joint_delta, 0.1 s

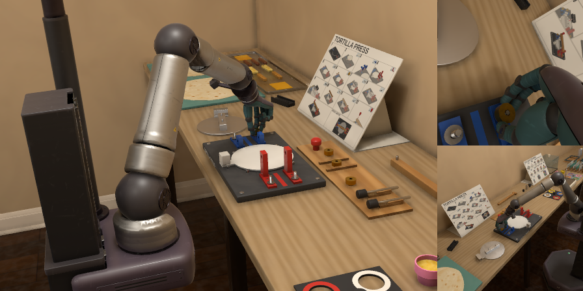R joints -51 37 -3 80 -5 26 9, 475 484 47, 0 -1 -100, 73 69 -1, 22, tips 15 29 124, 24 66 126, 6 65 125, -10 40 66, -21 39 59. Torso joints 581. Base. Camera -16 -1067 682, 21 90 -39, 96 -26 -7

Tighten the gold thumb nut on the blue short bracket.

R328533299476460565797481t503525491i498485495m499488495r500500497l501500497 B500500500
